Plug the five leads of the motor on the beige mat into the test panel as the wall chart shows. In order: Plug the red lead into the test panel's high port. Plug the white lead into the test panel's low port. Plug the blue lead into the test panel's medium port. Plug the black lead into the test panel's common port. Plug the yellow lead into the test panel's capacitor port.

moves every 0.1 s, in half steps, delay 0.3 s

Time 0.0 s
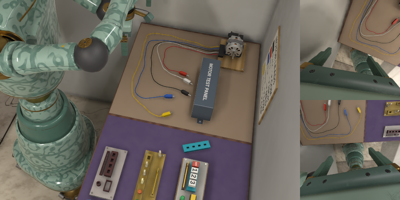C554 R485746493500600500494500400110e466688423 L507766583500600500495500400110e466743532

hold
B500500497
B500498489
L499498499 B500496479
B500494468
B499493457
B499491448
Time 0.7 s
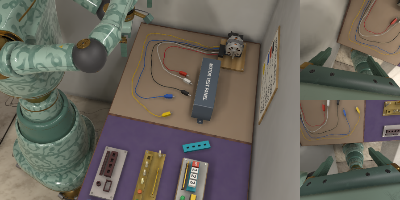C554 R485746492500600500493500400110e465688422 L508766581500600500493500400110e466743531

R497498500 B499490441
B499489434
B499488428
R497498500 B499487423
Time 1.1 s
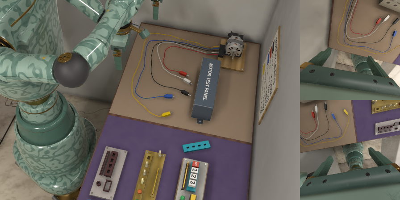C554 R482746473500600500479500402110e454688410 L517766559500600500479500402110e469742518

B498487421
B498487420
B498486420
B499487422
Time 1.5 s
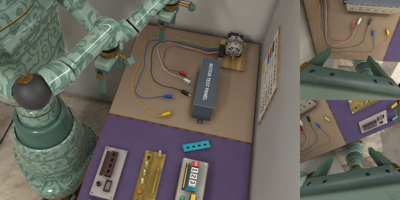C554 R472746447500600500458500409110e432688391 L526766523500600500458500409110e469742494

B499488426
B499488431
L500500503 B499489437
B499491445
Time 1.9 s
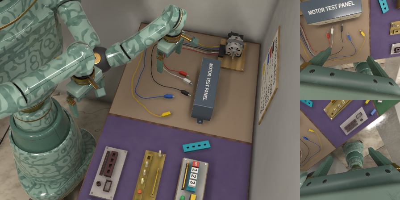C554 R455746422500600501438500422110e403688377 L525766483500600500438500422110e464742468

B499492453
B500494463
B500496473
B500497484
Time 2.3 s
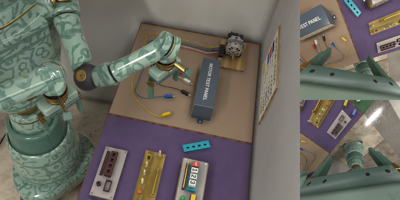C554 R439746406500600501425500434110e378688371 L518766453500600500425500434110e455743449

hold
hold
hold
hold
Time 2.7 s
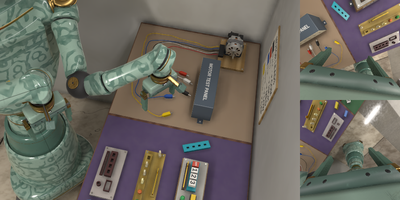C554 R432746400500600501420500440110e367688370 L514766442500600500420500440110e450743441

hold
L507506524500498500493
L519514549500496500481e516500504
L528520572500492500500e523496505
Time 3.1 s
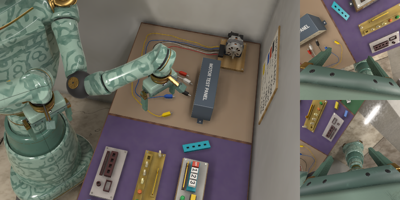C554 R432746401500600501420500440110e367688370 L515766442500600500420500439110e450743441

L532522585500490500487e534502514
L533526592500488500500e541506521
L536528597500486500487e548512528
L536528597501484499500e551512531
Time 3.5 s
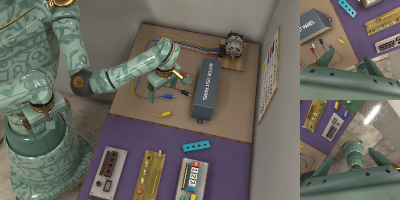C554 R432746401500600501420500440110e367688370 L519770453500600499423500436078e453742442

L536528597501484499488e553512535
L536526597501482499500e555508538
L536526597501482499487e556506543
L536528594500482500500
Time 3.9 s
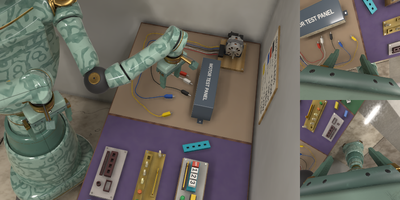C554 R432746401500600501420500440110e367688370 L527776474500600499430499428053e463744447

L536528594500484500487
L535530596501484499500
L536534594501484499495
L535546587501486499500
